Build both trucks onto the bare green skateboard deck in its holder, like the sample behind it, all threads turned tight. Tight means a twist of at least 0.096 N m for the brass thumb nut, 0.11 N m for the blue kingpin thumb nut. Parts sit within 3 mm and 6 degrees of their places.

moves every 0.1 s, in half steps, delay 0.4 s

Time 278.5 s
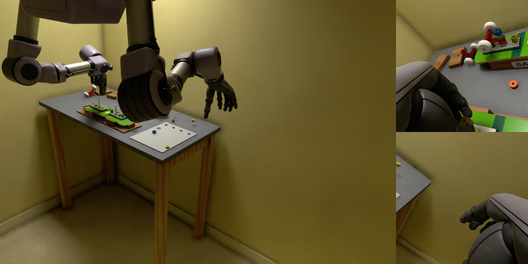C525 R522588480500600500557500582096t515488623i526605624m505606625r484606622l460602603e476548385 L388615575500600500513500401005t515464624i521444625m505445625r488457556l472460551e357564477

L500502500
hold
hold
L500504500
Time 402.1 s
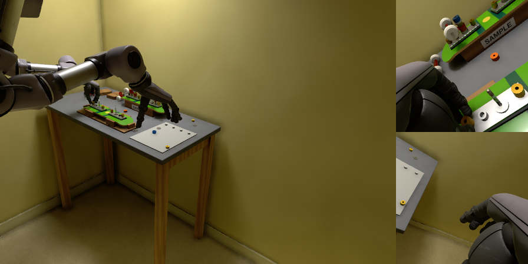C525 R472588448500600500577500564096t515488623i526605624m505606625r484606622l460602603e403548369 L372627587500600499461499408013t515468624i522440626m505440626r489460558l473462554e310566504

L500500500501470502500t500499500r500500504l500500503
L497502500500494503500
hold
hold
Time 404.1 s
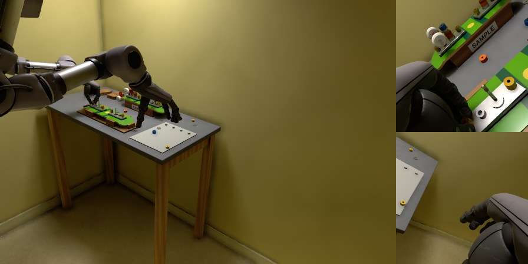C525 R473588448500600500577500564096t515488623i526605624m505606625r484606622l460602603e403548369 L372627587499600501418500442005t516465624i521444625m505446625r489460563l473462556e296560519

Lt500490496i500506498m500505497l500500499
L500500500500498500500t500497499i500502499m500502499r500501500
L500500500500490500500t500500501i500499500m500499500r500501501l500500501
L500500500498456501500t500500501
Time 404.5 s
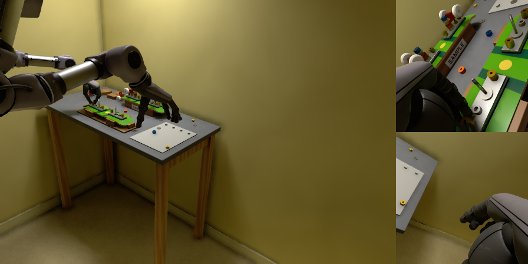C525 R473588448500600500577500564096t515488623i526605624m505606625r484606622l460602603e403548369 L372627587500600500408500461005t516465624i521444625m505446625r489460559l473462554e294559523

L500498500498418501500t500500499i500499500m500499500r500500501
L502500499500396500500t500500499i500499500m500499500
L502500499501390502500t500503500i500497500m500497500
L503500500501386502500t500503500i500497500m500497500
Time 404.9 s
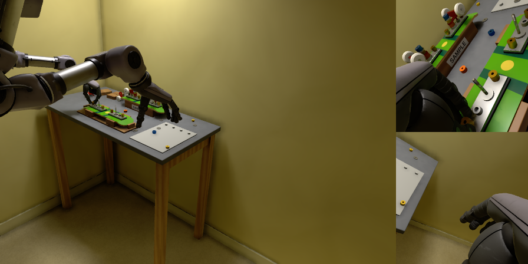C525 R472588448500600500577500564096t515488623i526605624m505606625r484606622l460602603e403548369 L372627587500600500410500456008t516467625i521443625m505445625r489460559l473463554e294559522

L503500500501386502500t500502500i500498500
L501500502501386502500t500499500
L501500502501394502500m500497500r500500503l500500502
L501498502501430502500i500499500r500500505l500500504
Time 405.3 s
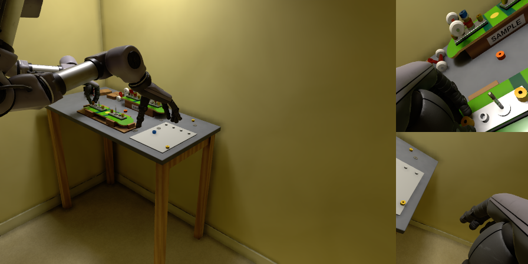C525 R473588448500600500577500564096t515488623i526605624m505606625r484606622l460602603e403548369 L372627587500600499470499405014t516469624i522440625m505442625r489460559l473462554e310566504

Lt499500500r500500505
Ll500500503
L499502498501500502500r500500502
hold
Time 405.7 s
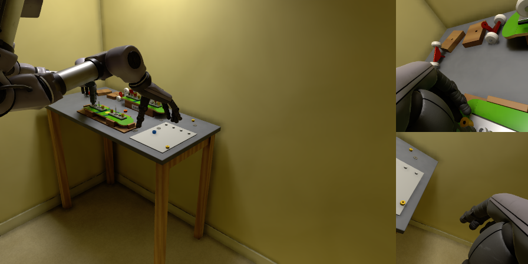C525 R473588448500600500577500564096t515488623i526605624m505606625r484606622l460602603e403548369 L372627587501600499534499406015t516469624i522439625m505439625r489460561l473463556e324568502

hold
Lt500498500i500501500m500502500
L501500502500502500500t500495500i500504500m500505500
Lm500506500
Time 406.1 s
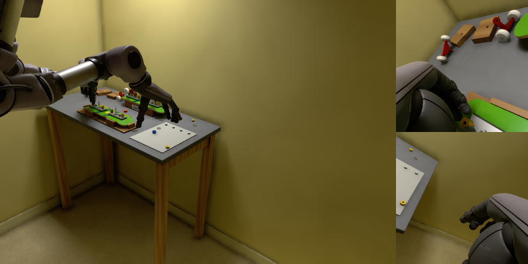C525 R473588448500600500577500564096t515488623i526605624m505606625r484606622l460602603e403548369 L372627587500600500539500408016t515469624i522438625m505438626r489460566l473463559e327568503

L500500500500510500500t500498500i500504500m500506500
L500500500500544500500t500501500i500504500m500501500
L499502498498582501500i500505500m500500499
L498502497500606500500i500505500
L498500497499610498500t500494498i500502499m500504498
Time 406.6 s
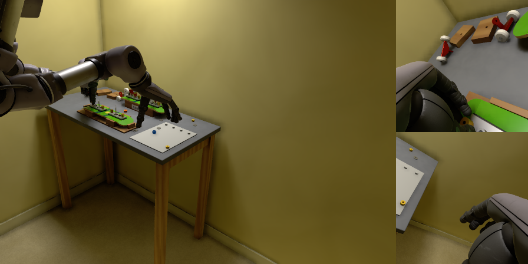C525 R473588448500600500577500564096t515488623i526605624m505606625r484606622l460602603e403548369 L372627587500600500538500408010t515466625i522441625m505442626r489460566l473463559e328568503

L496500498499610498500t501487496i500503498m500507498r500500498l500500498
L497500500500612500500t501483495i500506497m500509497r500500497
L498498501502612499500t501484495i499508497r500500497l500500497
L498498501499604498500r500500497
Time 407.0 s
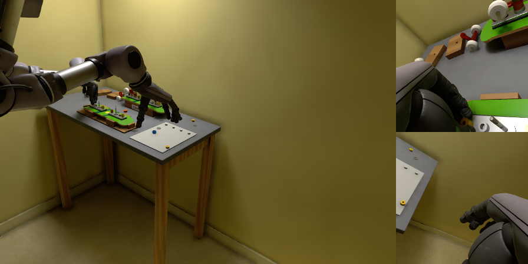C525 R473588448500600500577500564096t515488623i526605624m505606625r484606622l460602603e403548369 L372627587499600500491500400009t515468625i521445626m505443625r489460566l473463559e316567502

L498498501499570498500r500500497l500500498
L501498502499528498500r500500497l500500498
L501498502499506498500t500485495r500500497l500500498
Lt499490497i500506498m500505498r500499497l500499498
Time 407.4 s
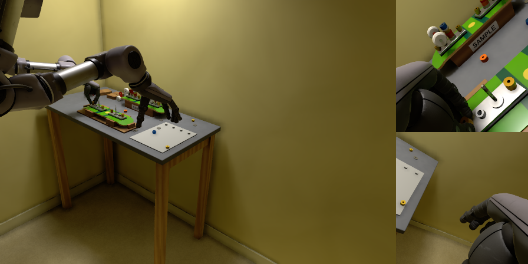C525 R473588448500600500577500564096t515488623i526605624m505606625r484606622l460602603e403548369 L372628586499600500425499434005t516465624i521444625m505445625r489460563l473463557e299562513

Ll500499498
Lt500492498i500505498m500504498
Lt500497499i500502499m500502499r500501501l500501500
L500500500500492500500t501500500i500499500m500500499l500501501
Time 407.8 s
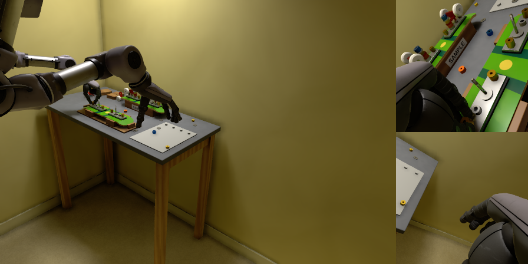C525 R473588448500600500577500564096t515488623i526605624m505606625r484606622l460602603e403548369 L372627587500600500408500460005t516464624i521444625m505445625r489460559l473462554e294559523

L500500500500456500500m500499500
L499500498500418500500t500501500i500499500l500500501
L500500497500396500500m500499500
L502500499500390500500t500503500i500497500m500497500
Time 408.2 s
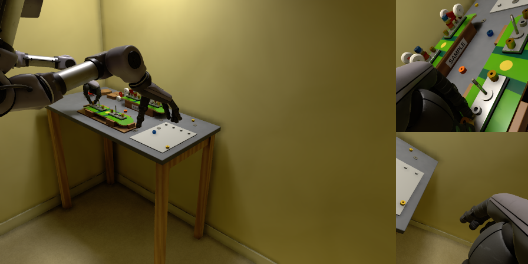C525 R473588448500600500577500564096t515488623i526605624m505606625r484606622l460602603e403548369 L372627587500600500408500460006t516465624i521444625m505444626r488459558l473462553e294559523

L501500502501390502500i500497499m500497499
L501500502501388502500t500501499m500497499
L503500500501388502500i500498500m500497500r500500503l500500502
L501500502501394502500t499500500r500500505l500500503
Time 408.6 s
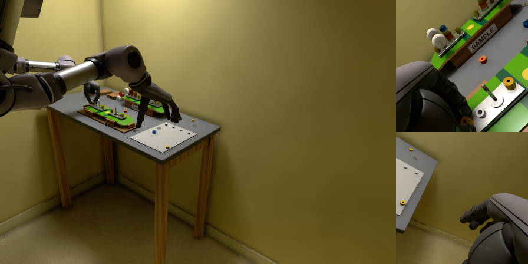C525 R473588448500600500577500564096t515488623i526605624m505606625r484606622l460602603e403548369 L372627587500600499444500417010t516467625i521441626m505442626r489460558l473462554e305564507

L501500502501430502500r500500505l500500504
Lr500500504l500500503
L499500498500494503500
Ll500500501
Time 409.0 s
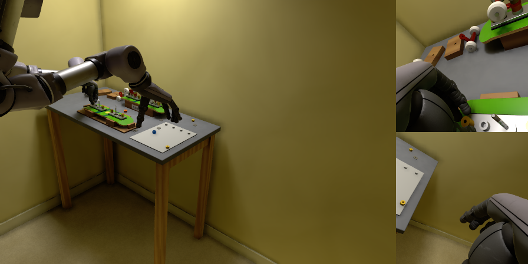C525 R473588448500600500577500564096t515488623i526605624m505606625r484606622l460602603e403548369 L372627587501600499508499400015t516468624i522438625m505438625r489460559l473463555e319567502

Lr500500501
Lt500498500i500502500m500502500
Lt500495500i500505500m500505500
L500502500500502500500t500495500m500505500
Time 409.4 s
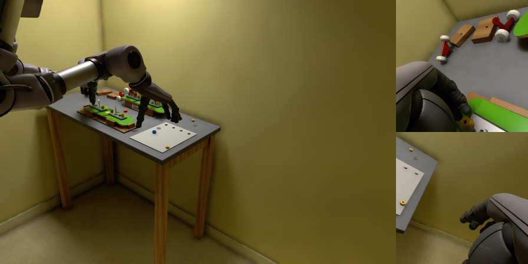C525 R472588448500600500577500564096t515488623i526605624m505606625r484606622l460602603e403548369 L372627587500600500538500408016t515469624i522438625m505438625r489460565l473463559e327568503

Lt500495500i500505500m500506500
L497502500500510500500t500500499i500505500m500501500
L499502498499544498500t500497499i500501500m500502499
L499502498500582500500t501490497i500503498m500504497r500500499l500500499
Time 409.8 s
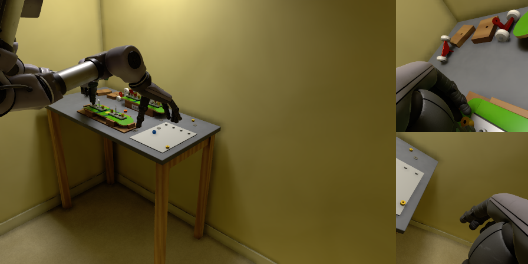C525 R473588448500600500577500564096t515488623i526605624m505606625r484606622l460602603e403548369 L372627587500600500539500408012t515467624i522440625m505440626r489460566l473463559e328568503

L498502497500604500500t501484495i500506497m500507496r500500497l500500497
L499500498500608500500t501483495i499508497m500508497
L497500500500610500500m500508497r500500497l500500498
L497500500499610498500r500500497l500500498
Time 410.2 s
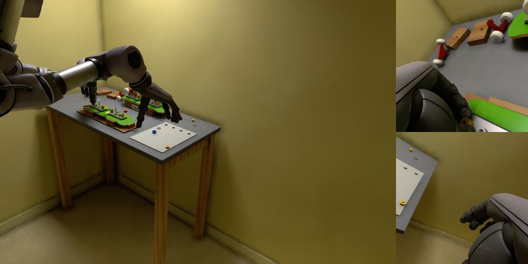C525 R473588448500600500577500564096t515488623i526605624m505606625r484606622l460602603e403548369 L372627587500600500527500404008t515466624i521443626m505442626r489460566l473463559e325568502

L497500500499612498500r500500497l500500498
L497500500500602497500
L498498501500566497500t500485494r500499497l500499498
L498498501499528498500
